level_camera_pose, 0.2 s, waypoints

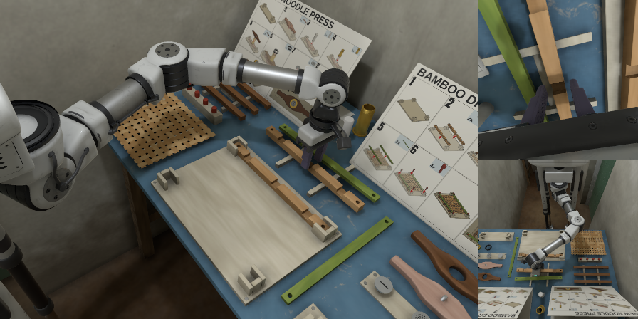R 233 695 701, 0 100 0, -79 0 -61, 36. Base. Camera 739, 5 71 70, 100 -7 0
R558674425500600500421500439036 B500500500

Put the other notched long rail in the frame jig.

R558676425
